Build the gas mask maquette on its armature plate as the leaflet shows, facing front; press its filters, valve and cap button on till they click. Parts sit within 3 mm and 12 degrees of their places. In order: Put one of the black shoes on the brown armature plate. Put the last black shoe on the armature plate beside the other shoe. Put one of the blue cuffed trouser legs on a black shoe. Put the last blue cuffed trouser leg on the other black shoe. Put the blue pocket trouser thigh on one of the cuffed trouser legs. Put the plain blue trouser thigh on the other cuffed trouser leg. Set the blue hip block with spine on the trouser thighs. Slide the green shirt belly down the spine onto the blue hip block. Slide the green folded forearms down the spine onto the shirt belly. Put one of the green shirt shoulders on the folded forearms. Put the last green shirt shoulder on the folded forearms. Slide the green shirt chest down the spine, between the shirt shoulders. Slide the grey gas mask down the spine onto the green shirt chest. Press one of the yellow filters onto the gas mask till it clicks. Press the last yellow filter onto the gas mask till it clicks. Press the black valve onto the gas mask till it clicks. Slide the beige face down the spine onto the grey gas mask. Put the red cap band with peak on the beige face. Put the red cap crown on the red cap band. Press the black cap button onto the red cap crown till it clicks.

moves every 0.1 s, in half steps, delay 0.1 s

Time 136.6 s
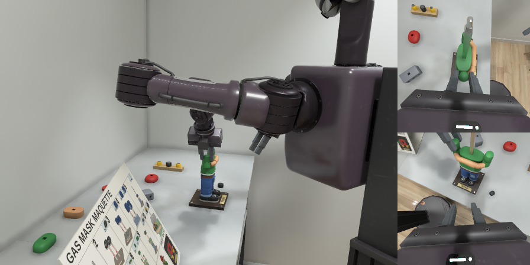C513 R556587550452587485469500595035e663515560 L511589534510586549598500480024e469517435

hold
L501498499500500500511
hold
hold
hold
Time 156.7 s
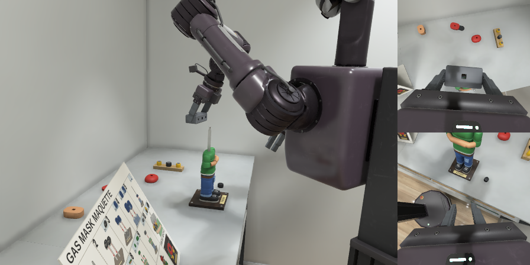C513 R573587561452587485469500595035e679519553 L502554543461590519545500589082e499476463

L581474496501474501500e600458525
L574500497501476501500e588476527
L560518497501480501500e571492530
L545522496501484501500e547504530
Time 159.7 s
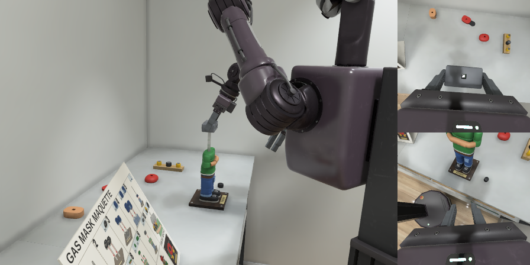C513 R573587561452587485469500595035e679519553 L512564546455589509520500598082e520471475

L500546497
L499560496e499526528
L497558497e500526527
L500552497e499526525
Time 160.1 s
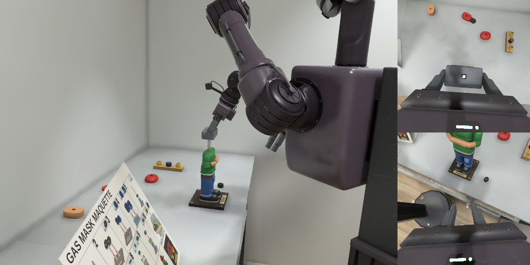C513 R573587561452587485469500595035e679519553 L512572546455589509520500598082e519474478

L502542496
L499530496
L499522496
L500510497
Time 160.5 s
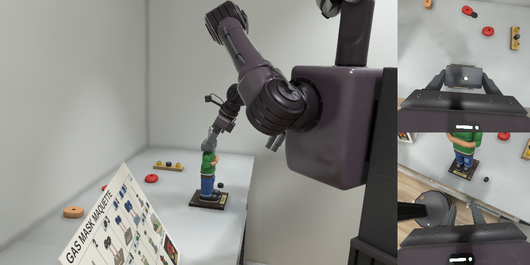C513 R573587561452587485469500595035e679519553 L512582546455589509520500598082e519479482

L500502497
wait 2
L500500497500500500510
L500500497500500500509
hold
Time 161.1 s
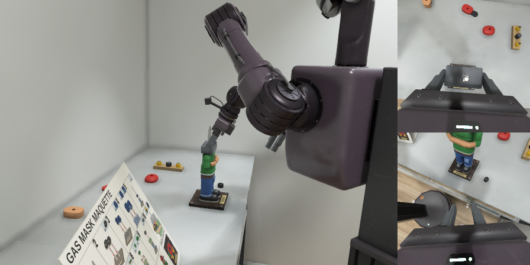C513 R573587561452587485469500595035e679519553 L512584546455589509520500598082e518480483

hold
hold
hold
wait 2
L509478495
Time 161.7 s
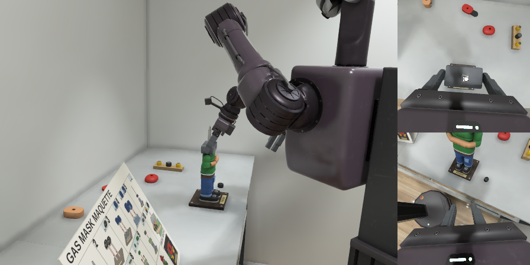C513 R573587561452587485469500595035e679519553 L512584546455589509520500598091e518480483

L514456492
L501438483
L481428477
L457430471
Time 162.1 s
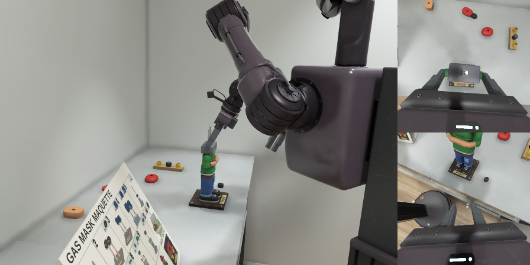C513 R573587561452587485469500595035e679519553 L514576545455589509520500598091e519476479

L440444468e479472451
L436468469
L440490471
L447506473
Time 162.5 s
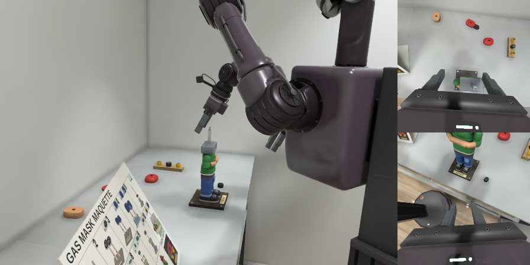C513 R573587561452587485469500595035e679519553 L503564539455589510520500598091e513469468

L457514477
L467514482e468518495
L475510485e468520497
L486506491
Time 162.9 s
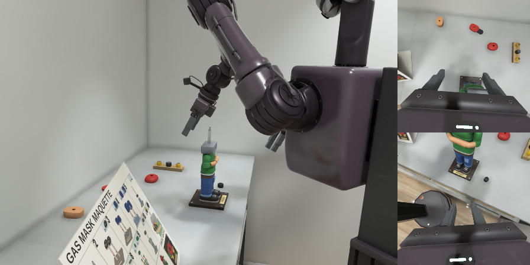C513 R573587561452587485469500595035e679519553 L493566535455589509520500598091e506471463

L496500496
L500498497
hold
hold
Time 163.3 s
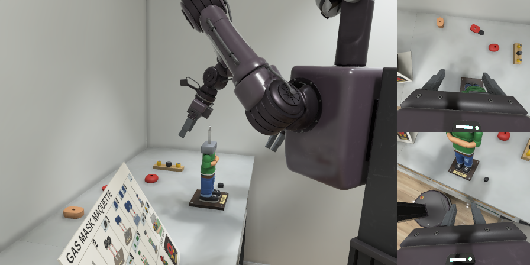C513 R573587561452587485469500595035e679519553 L491567534455589509520500598091e504472463

hold
B501498502
B504491509
B509481520
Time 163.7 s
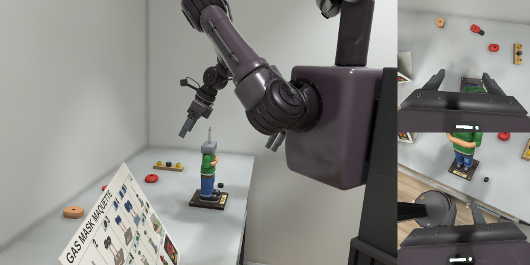C513 R573586561453587485469500595035e679519554 L491567533455589509520500598091e504472463

B515472530
B519463538
B523456545
B526451552
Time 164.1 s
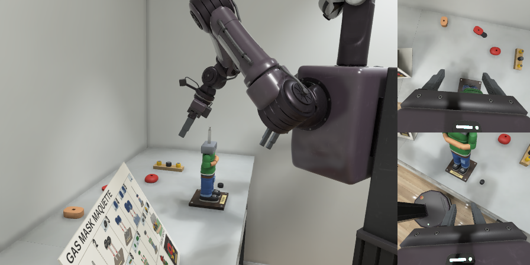C513 R569587571454587480460500592035e675519571 L490567536454589505510500600091e509472466

B529447557
B531445560
B531444560
B530445559
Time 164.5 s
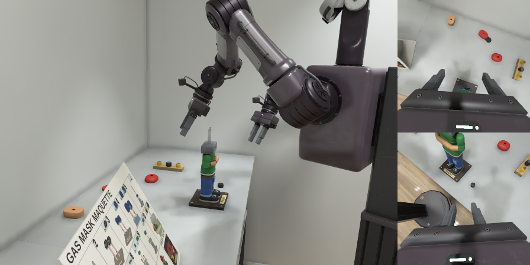C513 R560587588458587472444500583035e665519605 L488567539454589496492500600091e519472473

B529447557
B527451553
B523456546
B519464538
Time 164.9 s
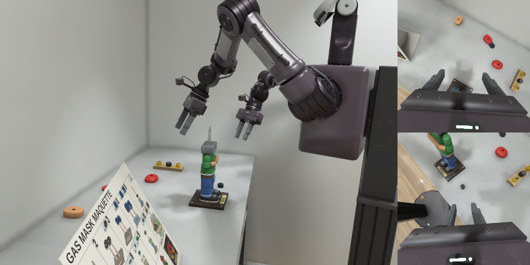C513 R548587602464587466431500572035e648519638 L486567542455589489476500597091e527472482

B515472530
B510481521
B504490511
hold
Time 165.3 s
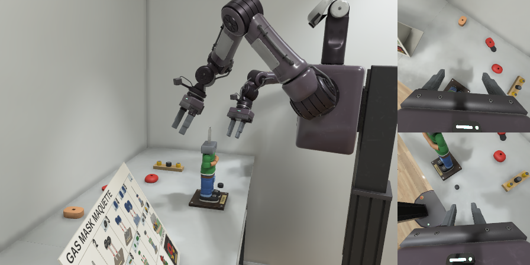C513 R541587608467587463425500566035e636519654 L484567543457589485468500595091e531472487

hold
hold
hold
R500502503
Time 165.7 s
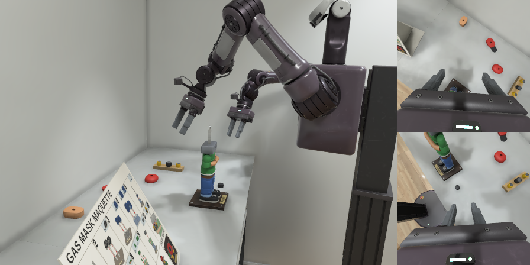C513 R541586607467587463425499566035e636519655 L484567542456589485467500595091e532472488

hold
hold
hold
R484506501501512499514 L503486497499512496460
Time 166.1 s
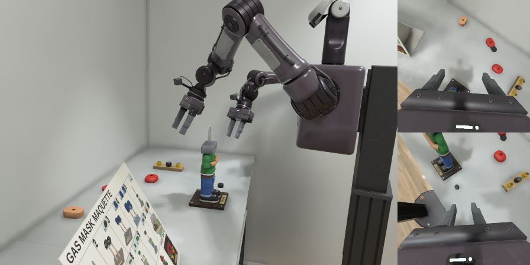C513 R541587608467587463425500566035e636519655 L484567543456589485468500595091e532472488

R464518509504526496500 L503474500499526490460
R447526514507540496500 L501464501501538486460e495502453
R437530517507548496500 L503456500499548484500e494504446
R427534521507556499500 L507450499499554484463e501500445
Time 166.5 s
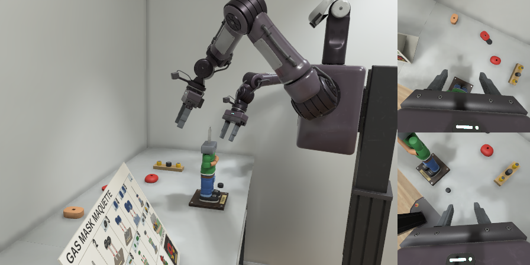C513 R532591611462589474442499582049e630519655 L485561544461592494490503599070e532471482

R421536524507560502500 L513448502502560485500e497508440
R420538525505562506500 L526460498503562486500e495514436
R420540525504564507500 L539474492505562490500e494522435
R421538524504564510500 L553484489506564492500e493530430
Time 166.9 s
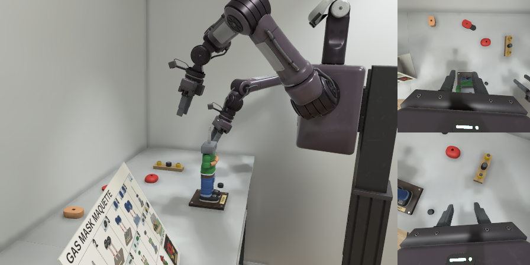C513 R515600616454589496484496599049e614520653 L489551544472596510535500594040e532472468

R421536524505562514500 L559492487507564493500
R426532523502556517500 L561498487510562496500e495538433
R433530522501552518500 L561502490511562498500e491550435
R441528522502546517500 L557510491514562501500e497550440
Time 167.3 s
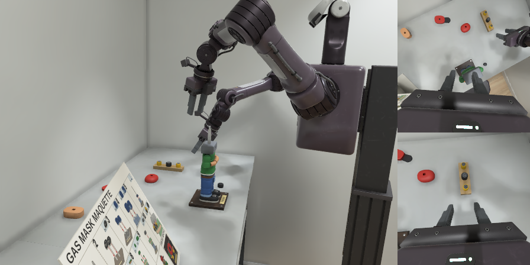C513 R498608621449584519528495596049e596525646 L501550541485595527574493567040e531479451

R448528518502540517500 L548516493515562502500
R458528514501532516500 L538524494517562506500
R471532510501522513500 L531534498518560508500
R486532508501512507500 L521542502519556509500e490562466
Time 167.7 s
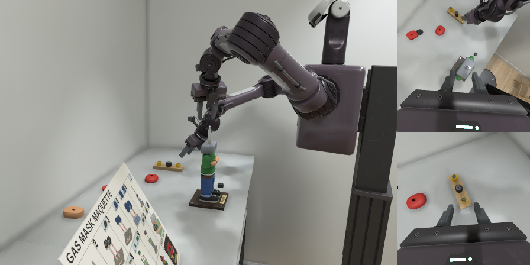C513 R487615625447578534554499584049e586532638 L510555540498591542597491524040e532491438

R498528504 L513546505519550509500
R501516501 L508548509519544509500
L508550514517536509500
L508548520511524506500e480530508
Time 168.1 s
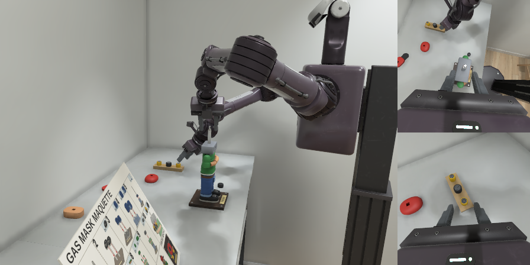C513 R485620626447577537557500582049e583536636 L513565541510584554599497487040e530502432

L509544524506512503500
R504500502 L509536524
L506526519501500501460
L505512509
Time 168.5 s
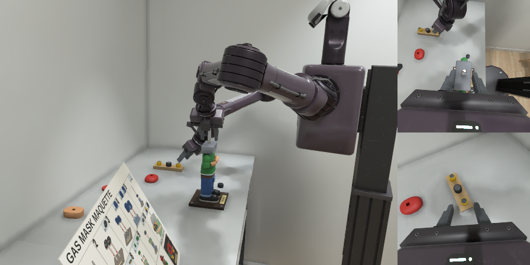C513 R486620626447577536556500583049e583536636 L514575546512582556598500479040e526507434

hold
L503498500
hold
hold
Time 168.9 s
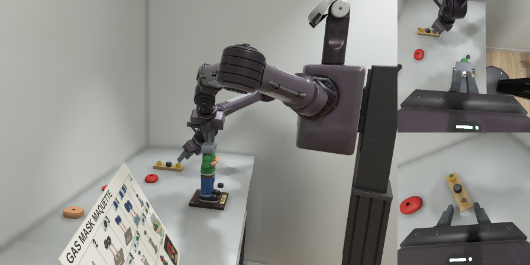C513 R486620625447577536556500583049e584536636 L514576547512582557598500479010e526507435

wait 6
L506498503
hold
L506498503
hold
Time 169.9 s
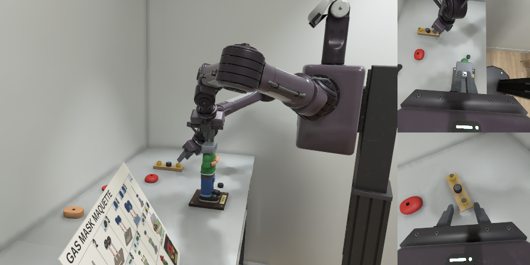C513 R486620625447577536556500583049e584536636 L514575547512582556598500479009e526507435

hold
R494510508
R484524515500502500500
R481528515
R484526515
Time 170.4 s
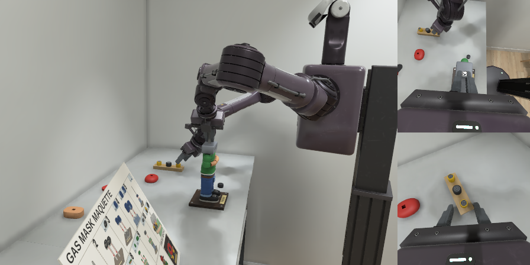C513 R483624627448577537557500582049e582537634 L514575547511582556598501479009e526507435

R487520512
R491516508500500500460
R495508507501500501460
R501504504500500503460
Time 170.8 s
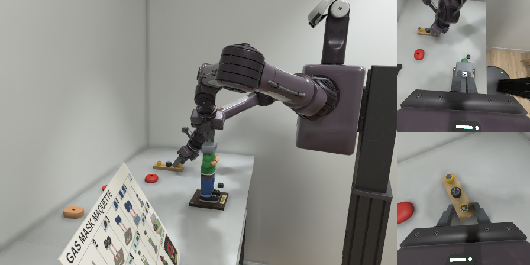C513 R480628630448577537557499582049e580540631 L514575547512582556598501479009e526506435

R501500501499500501500
hold
R503498500500500500464
hold
